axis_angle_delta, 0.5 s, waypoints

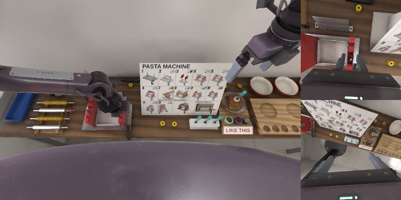R 376 -278 438, 0 0 -100, 34 -94 0, 110. L 397 144 113, 26 0 -96, -1 -100 0, 34. Base. Head 0 63. Camera 119 -1 768, 45 0 -89, 0 -100 0

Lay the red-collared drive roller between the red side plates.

right position: 0.0 0.0 0.0; rotation: 0.20 -0.97 0.15 0.1
left position: 0.1 0.9 10.5; rotation: 0.13 0.14 -0.98 13.1; gripper: 3.8
base: 0.0 0.0 0.0
